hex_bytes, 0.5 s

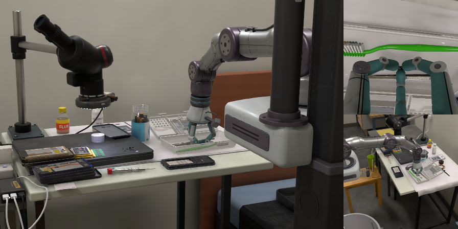R 82 494 1669, -4 100 9, -100 -4 -3, 8, tips 0 -11 111, 8 5 111, -10 6 111. Camera 501, 0 23 97, 100 -1 0

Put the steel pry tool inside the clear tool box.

7C681A51D800800800E158008008008008008007F18027FE
